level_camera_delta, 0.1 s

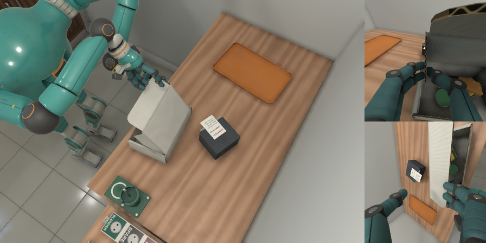R -115 821 536, 53 81 -25, -73 58 35, 70, tips 0 -44 145, 12 43 146, -12 43 146. L -74 961 585, 85 40 -35, -37 -2 -93, 0, tips 0 9 145, 12 -7 146, -12 -7 146. Base. Camera 1904, -1 90 43, 100 1 0

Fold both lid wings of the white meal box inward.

R501502499500500500501t500500500i500500500m500500500 L501501499500500500500t500491496i500509496m500506498 B500500500
